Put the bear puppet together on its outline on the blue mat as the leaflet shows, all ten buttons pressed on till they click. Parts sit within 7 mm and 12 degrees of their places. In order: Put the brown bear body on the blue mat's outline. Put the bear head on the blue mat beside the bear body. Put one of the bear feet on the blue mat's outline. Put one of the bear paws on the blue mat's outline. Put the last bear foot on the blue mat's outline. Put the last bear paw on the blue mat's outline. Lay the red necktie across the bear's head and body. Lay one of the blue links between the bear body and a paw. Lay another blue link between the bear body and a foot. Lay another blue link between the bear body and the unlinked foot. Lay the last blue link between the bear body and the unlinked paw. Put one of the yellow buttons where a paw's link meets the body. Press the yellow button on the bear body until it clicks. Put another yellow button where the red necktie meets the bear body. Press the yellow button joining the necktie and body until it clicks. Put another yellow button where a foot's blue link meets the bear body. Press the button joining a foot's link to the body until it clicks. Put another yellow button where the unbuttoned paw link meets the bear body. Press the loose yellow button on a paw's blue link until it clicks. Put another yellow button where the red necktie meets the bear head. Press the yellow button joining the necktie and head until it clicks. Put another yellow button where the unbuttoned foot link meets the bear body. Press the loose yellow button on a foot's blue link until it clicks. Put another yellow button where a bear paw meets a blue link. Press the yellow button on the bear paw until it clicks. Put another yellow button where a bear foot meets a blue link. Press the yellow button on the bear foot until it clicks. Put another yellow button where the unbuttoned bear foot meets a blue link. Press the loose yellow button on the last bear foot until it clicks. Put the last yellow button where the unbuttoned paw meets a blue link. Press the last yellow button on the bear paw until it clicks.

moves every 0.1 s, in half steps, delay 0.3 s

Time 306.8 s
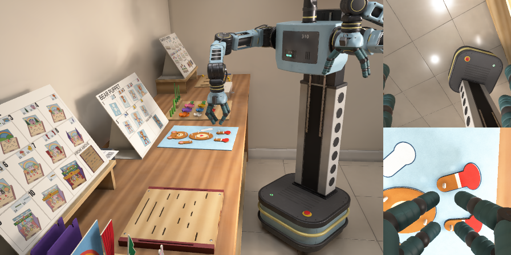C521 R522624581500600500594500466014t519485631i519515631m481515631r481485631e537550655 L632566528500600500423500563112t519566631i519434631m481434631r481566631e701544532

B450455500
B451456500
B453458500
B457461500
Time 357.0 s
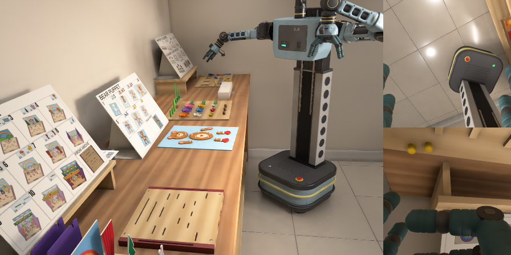C521 R524608873436576493506497400017t519445631i519479595m481479588r481448631e625559839 L648566613500600500423500564112t519566631i519434631m481434631r481566631e717544616

R562552500505486463500i500500498m500500498
R550540501503490472500
R538530500502492477500i500500498
R528520499502494484500i500500498m500500499
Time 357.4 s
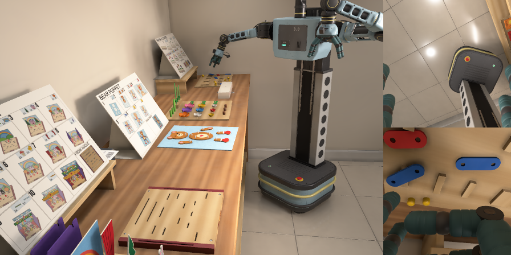C521 R537620873458590491515497401017t519445631i519479593m481479587r481448631e625556840 L648566613500600500423500564112t519566631i519434631m481434631r481566631e717544616

R519512500502496489500
R512506500i500500498
Ri500500498
hold
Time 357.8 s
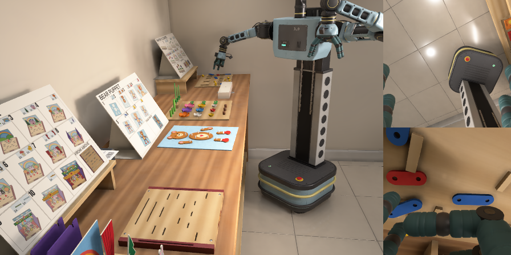C521 R544626873472595491520496402017t519445631i519479591m481479585r481448631e623554840 L648566613500600500423500564112t519566631i519434631m481434631r481566631e717544616

Ri500500498
Ri500500498
Rt500504499i500506507m500505509r500505498
Rt500503500i500546541m500544543r500501500
Rt500491500i500574545m500578547r500488500
Rt500487501i500578534m500579535r500484501
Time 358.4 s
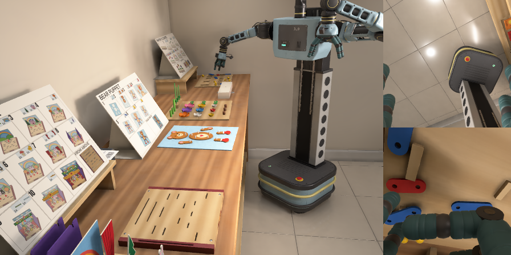C521 R546627873474596491521496402017t519445631i519479588m481479585r481448631e623553840 L648566613500600500423500564112t519566631i519434631m481434631r481566631e717544616

Ri500552511m500553512
Rt500495500i500527498m500526498r500493500
Ri500515496m500514497
hold
